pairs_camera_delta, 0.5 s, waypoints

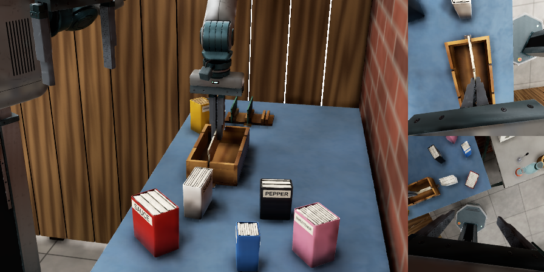R -230 -124 988, 0 92 40, -65 30 -70, 128. L 34 -5 1377, 1 89 45, -98 -8 18, 3. Base. Camera 627, 0 -92 -40

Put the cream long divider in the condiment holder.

R: position x=-1 y=+0 z=-1 rotation rx=+0.0 ry=+0.0 rz=-0.1 | L: position x=+0 y=+13 z=+3 rotation rx=-2.3 ry=-0.1 rz=+0.4 grip=-3 | base forward=+0 left=+0 turn_left=+0.0
